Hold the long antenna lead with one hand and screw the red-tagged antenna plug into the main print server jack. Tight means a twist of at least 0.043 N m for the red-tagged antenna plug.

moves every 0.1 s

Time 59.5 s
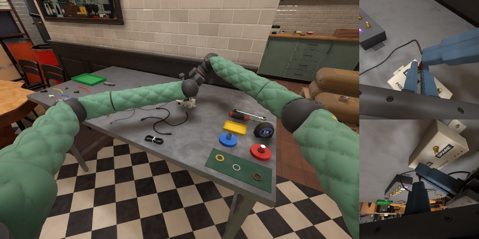C536 R508597457433574499518515403000e595566341 L507606458492557582600500510008e392579373

L503499499500519500500
L502499500500528500500e468495486
R500499499 L502499499500534501500
L502499499500537501500
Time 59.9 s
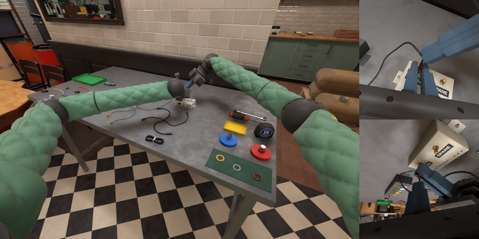C536 R508597458433574499518515403000e596567342 L508606459529557577594499465008e379577368

L502500498500539501500
R502498499 L502500498500534501500e482486491
L502500498501527501500
L503500498501524501500
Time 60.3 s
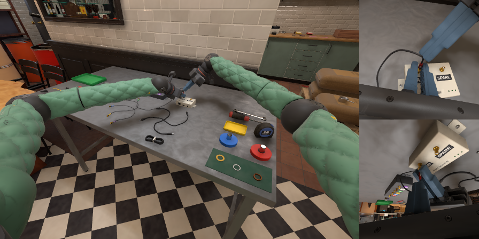C536 R508597458433574499518515403000e596567341 L508606458561558555567499426008e368570362

R501498498 L503499498501522501500
L502499499501521501500
L502499499501521500500
L502499499501521500500e514526506
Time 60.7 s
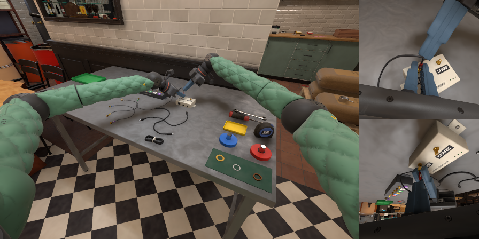C536 R508597458433574499518515403000e596567341 L508606458575558532539499408008e366569362

L502499499501524500500
L502499498501528500500
L502499498501532500500
L503499498501534499500
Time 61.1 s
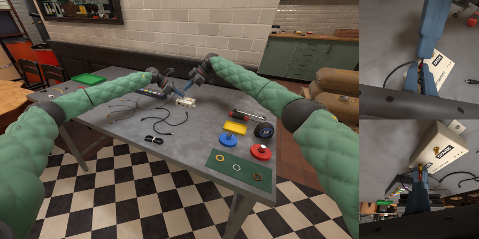C536 R508597457433574499518515403000e596566341 L508606457581558495495499400008e374579365

R501498498 L502499498501534499500
L502499499502525499500
L502499499502515499511
R500498498 L501499499501506499500
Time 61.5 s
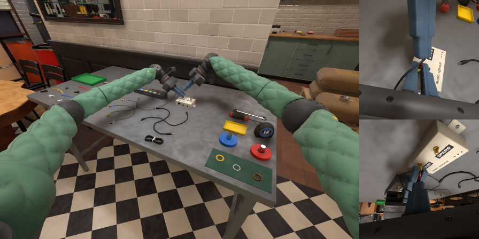C536 R508597457433574499518515403000e596566341 L508606456576557469463499407008e389581371

hold
R500498498 L500499499
L501498499501495500500
L501498500501484500500
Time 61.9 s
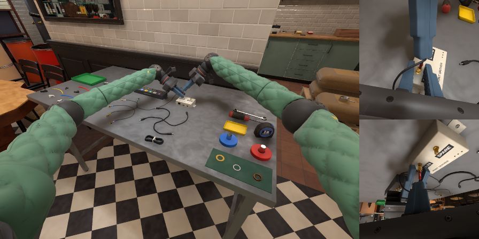C536 R508597457433574499518515403000e596566341 L508606457578557474468500405019e388582371

R501498498 L500498500500473500500
L500498500500466501500
L500497500500463501500
L501497500501467500500
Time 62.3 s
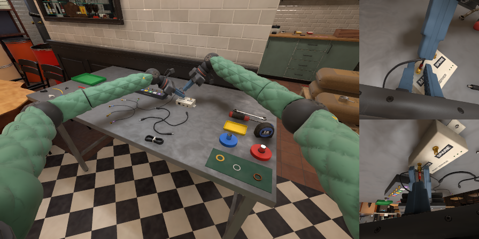C536 R508597457433574499518515403000e596567341 L508606457580558514518500402019e373578364

R501498499 L501498499501473499500
L501498500500477499500
L500498500500477500500
L500498499500478500500e502494502
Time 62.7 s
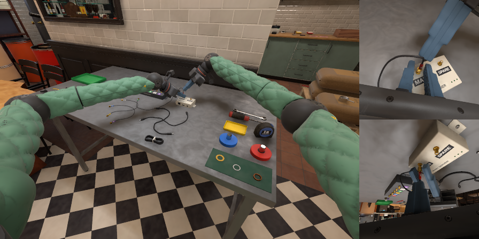C536 R508597457433574499518515403000e596567341 L508606458570558541551500414019e367570361

R501498498 L501498498500478500500
L500499498500477500500
L500498499500476500500
L500499500500472501500
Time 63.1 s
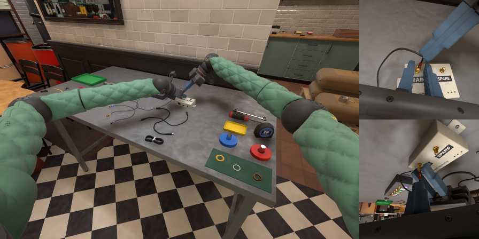C536 R508597457433574499518515403000e596567341 L508607458552558563577500437019e368572362

L500498500500467501500
L500498500501462500500e537518519
L499498500501457500500
L500498498501461500500
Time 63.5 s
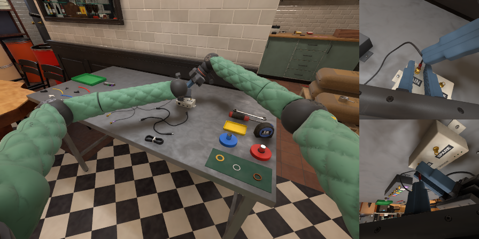C536 R508597458433574499518515403000e596567341 L508606458510557581599499489019e381579369

L500498498500471501500e542507518
L499498498500483501500
R499498498 L500497498500492501500
hold
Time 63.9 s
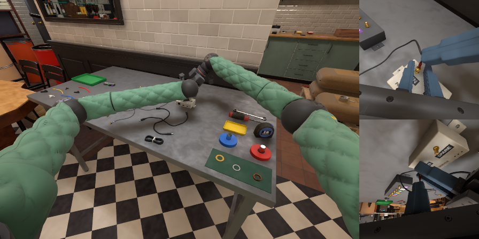C536 R508597457433574499518515403000e595567341 L507606458491557582599500511019e392580373

hold
hold
R501498498 L501499499
R501498498
R501498498 L501499499
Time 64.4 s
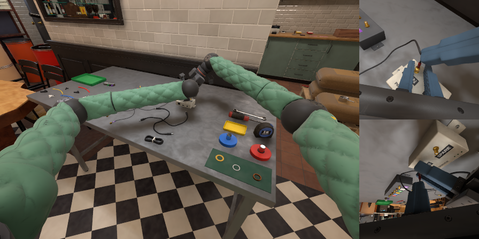C536 R508597457433574499518515403000e595567341 L507607458491557582599500511019e392580373

hold
R501498498
hold
hold
L500498499500500500482
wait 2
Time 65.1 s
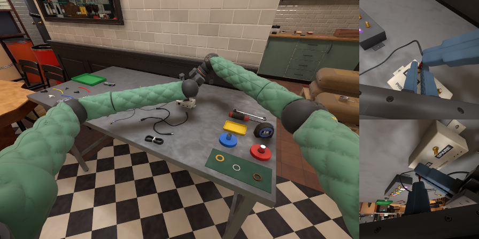C536 R508597457433574499518515403000e596567341 L507607458491557581599500511008e392580373

hold
L502498499500506500500
L502498499500516500500
L502499499500526500500
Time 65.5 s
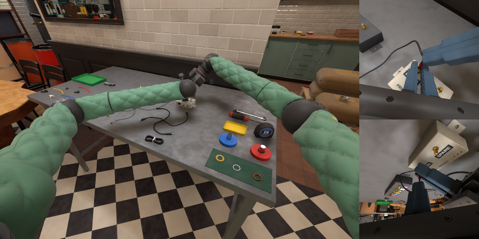C536 R508597457433574499518515403000e596567341 L507607458500558582600500500008e388580372

R500498498 L502499499500534500500e463495483
R501498499 L503499499500537501500
L503499498500538501500
L502499498501534501500e478484489
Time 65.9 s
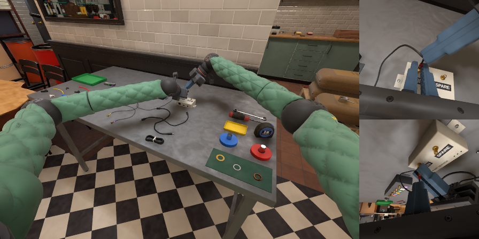C536 R509597458433574499518515403000e596567342 L509606459543558569585499448008e372576364

L502499498501529501500
L502499498501524501500
R501498498 L502499498501523501500
L502499498501522501500
